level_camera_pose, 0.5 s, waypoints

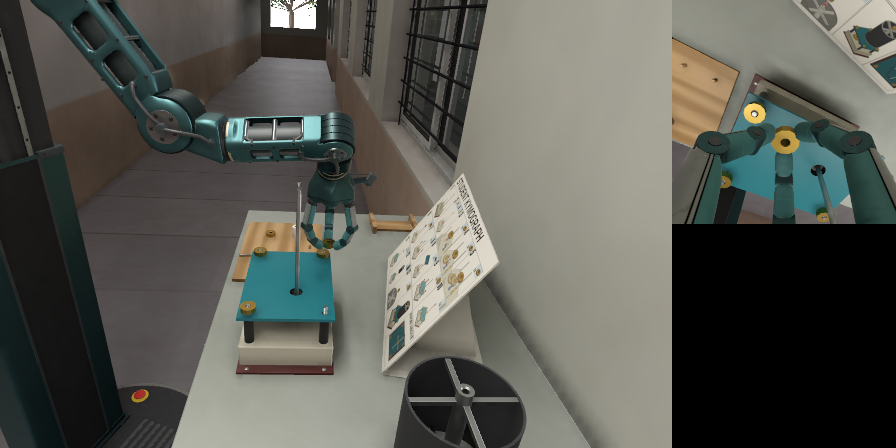R 10 410 759, 0 100 1, 0 1 -100, 22, tips 0 -18 153, 18 10 152, -17 10 153. Base. Camera 586, 3 44 90, 100 -6 0
R502602440500600501500501400022t500500500i500500500m500500500 B500500500

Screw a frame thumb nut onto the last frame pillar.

R506601412500600500482500402007t500506498i492495496m508496497
